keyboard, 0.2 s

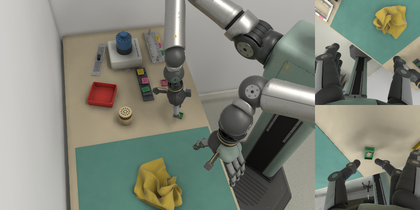R 135 1048 727, 17 98 -2, 14 -1 99, 35, tips 0 -27 145, 23 100 131, 0 26 146, -23 100 131. L 212 826 388, 0 100 0, -74 0 67, 126, tips 0 76 145, 23 -74 147, 0 -74 147, -23 -74 147. Base. Camera 1101, 3 81 58, 100 -4 0

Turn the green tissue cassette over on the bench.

R> a1 f7 w4
